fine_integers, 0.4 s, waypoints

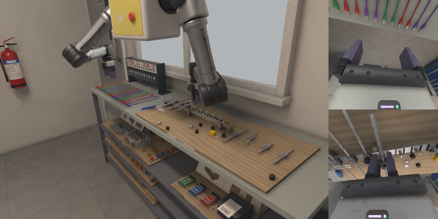R 256 -66 910, 0 0 -100, -2 -100 0, 19. L 39 570 991, 0 0 -100, 0 -100 0, 94. Base. Camera -559 -888 1337, 54 75 -38, 80 -60 -6
25630,-6590,90964,31411,-335,9,1877,3908,56966,99117,-31400,6,-10,9400,0,0,0

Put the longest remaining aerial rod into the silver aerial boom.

25522,-6480,90231,31432,-339,16,0,3909,56926,99098,-31409,7,-12,9400,1,-8,-1
